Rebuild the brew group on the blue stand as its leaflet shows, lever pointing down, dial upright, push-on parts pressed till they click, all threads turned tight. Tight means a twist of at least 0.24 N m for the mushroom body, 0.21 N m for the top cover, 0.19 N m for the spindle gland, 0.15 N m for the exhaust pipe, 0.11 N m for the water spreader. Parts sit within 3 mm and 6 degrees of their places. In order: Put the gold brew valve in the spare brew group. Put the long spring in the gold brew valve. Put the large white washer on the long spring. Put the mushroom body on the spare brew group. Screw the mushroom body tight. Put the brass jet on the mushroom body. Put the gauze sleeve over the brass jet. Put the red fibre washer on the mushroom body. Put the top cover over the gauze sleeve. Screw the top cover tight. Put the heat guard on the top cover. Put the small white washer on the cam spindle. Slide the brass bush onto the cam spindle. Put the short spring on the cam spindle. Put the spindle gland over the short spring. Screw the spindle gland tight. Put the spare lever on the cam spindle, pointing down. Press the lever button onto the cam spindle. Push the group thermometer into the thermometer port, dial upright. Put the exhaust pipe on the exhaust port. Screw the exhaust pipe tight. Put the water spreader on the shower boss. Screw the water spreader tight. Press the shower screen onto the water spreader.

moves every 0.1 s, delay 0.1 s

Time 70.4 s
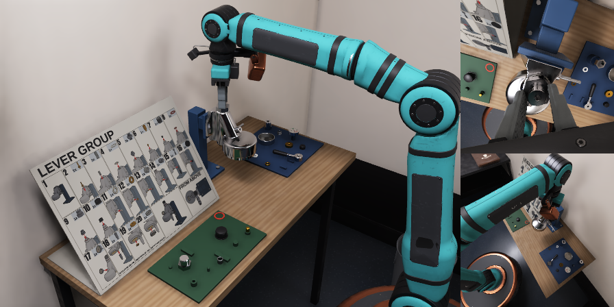C533 R496662554500600500498500600028

R502499500500434500500
R501498500500432500500
R501498500500432501500
R501499499500432501500
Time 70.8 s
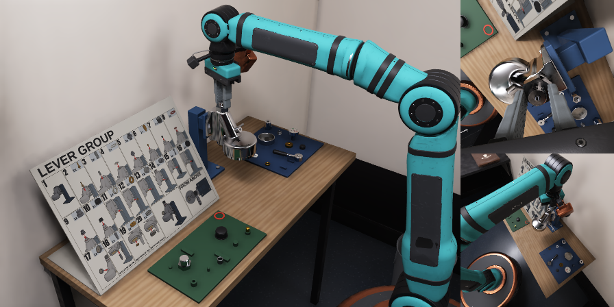C533 R496662554500600500434500575028

R502499499500432501500
R502499499500431501500
R501498500500431501500
R501498500500432501500
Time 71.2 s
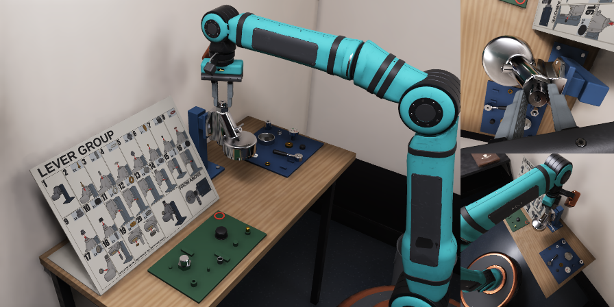C533 R496663554500600499400500493028

R501499500501432501500
R502499500500432501500
R502499500500432500500
R502498500500432500500
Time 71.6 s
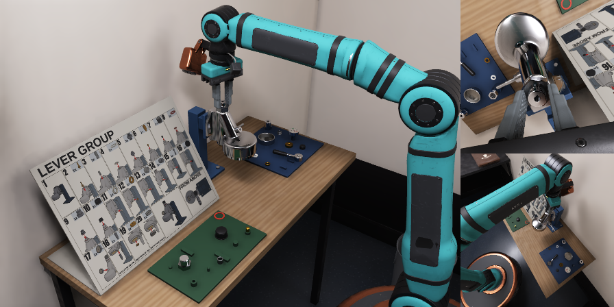C533 R496663554500600500429500430028

R501499500500432500500
R501498499500432501500
R502499499500432500500
R502498499500432500500
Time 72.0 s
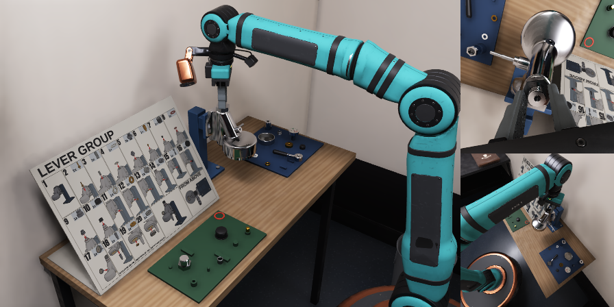C533 R496663554500600500512500401028

R502499500500431500500
R501499500499431500500
R501499500499432500500
R501498500500432500500
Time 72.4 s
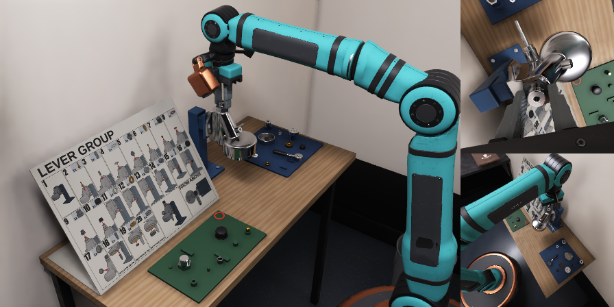C533 R496663554500600500575500433028

R502498500500432500500
R502498500500442500500
R502499500500457500472
R501499499500475500500
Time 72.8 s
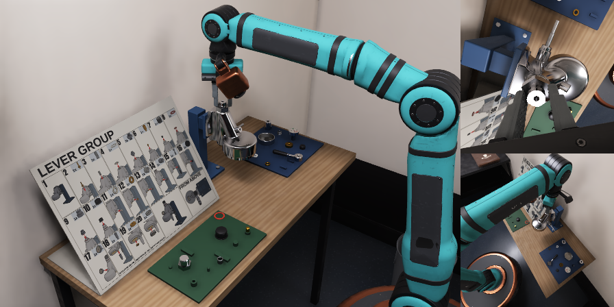C533 R496662554500600500600500508022

R502499499500488500500
hold
hold
R502499499500515500500
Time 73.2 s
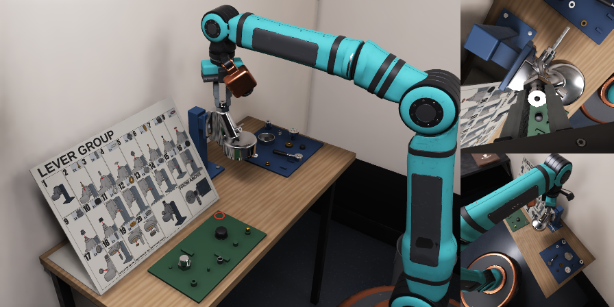C533 R496662554500600500598500518021

R502499499500537500500
R502499499500556500500
R502499499500565500500
R502499499500568500500
